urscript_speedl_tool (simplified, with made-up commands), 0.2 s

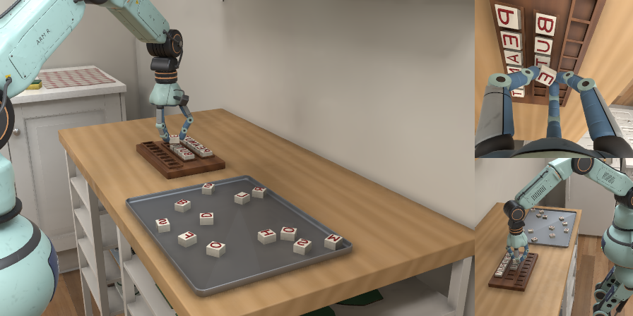R -193 422 1392, -1 100 -1, -99 -1 -12, 21, tips 0 -34 146, 10 5 147, -9 6 147. Base. Camera 1377, 0 33 94, 100 1 0

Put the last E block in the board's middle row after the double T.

speedl(in_tool([-0.119, 0.009, 0.021, 0.03, 0.01, -1.02]), a=5)
rq_move(243)
set_thumb([0.000, 0.000, 0.000])
set_index([0.000, 0.000, 0.000])
set_middle([0.000, 0.000, 0.000])
set_base([0.000, 0.000, 0.00])
